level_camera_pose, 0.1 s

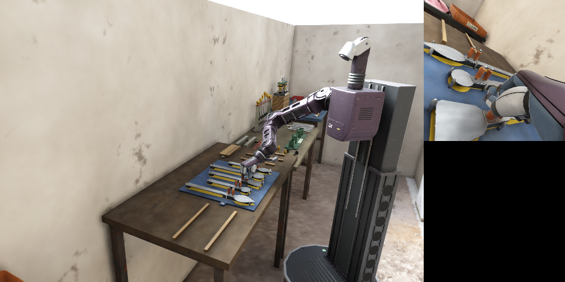R 166 607 1222, -24 94 -24, -88 -31 -37, 0, tips 29 54 86, 17 36 53, 5 34 54, -9 31 49, -19 32 46. Base. Camera 1462, 0 32 95, 100 -1 0
R542652556476594476412469463000t500500500i500500500m500500500r500500500l500500500 B500500500

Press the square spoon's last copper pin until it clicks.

R540648549477594476412469464000m500499501r499500500l500499500
